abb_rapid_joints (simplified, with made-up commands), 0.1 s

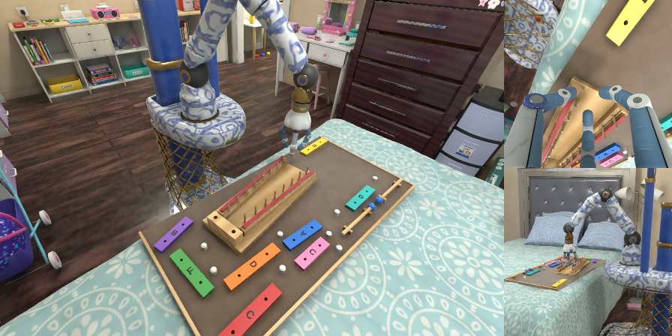R joints -19 27 2 112 -4 42 17, 455 143 100, -1 -4 -100, 99 12 -1, 39, tips 0 -28 147, 24 14 146, -24 14 146. Torso joints 416. Base. Camera 900 -440 597, -58 51 -64, 65 76 1
MoveAbsJ [-19.4,27.4,1.8,112.1,-3.8,41.8,16.9], v10, fine, tool0;
g_MoveTo 39.3;
Set_thumb [0.0,-27.7,146.8];
Set_index [23.6,13.8,146.3];
Set_middle [-24.3,13.7,146.4];
Set_torso [416.0];
Set_base [0.0,0.0,0.0];

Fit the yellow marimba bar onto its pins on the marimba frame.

MoveAbsJ [-25.3,29.9,2.7,107.8,-2.7,43.4,24.3], v400, fine, tool0;
g_MoveTo 39.5;
Set_thumb [0.0,-27.7,146.9];
Set_index [23.4,13.8,146.3];
Set_middle [-24.5,13.8,146.3];
